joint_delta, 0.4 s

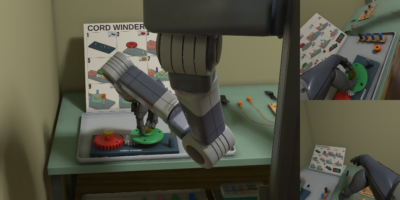R joints -4 33 -1 100 37 -73 12, 567 -12 1089, 16 68 -72, 92 15 35, 96, tips 15 -12 123, 21 106 124, 4 106 125, -13 107 122, -28 104 102. L joints -9 30 59 93 9 -96 -68, 470 355 866, -1 0 -100, -94 34 1, 31, tips 16 -24 124, 24 -69 125, 6 -71 126, -10 -40 61, -22 -40 55. Torso joints 612. Base. Camera -781 150 1499, 91 14 -40, 15 -99 -1

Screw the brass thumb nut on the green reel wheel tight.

R500500500498500502499500 L332442577584404650801492t499498500i500506500m501508500r500499505l500500505 B500500500
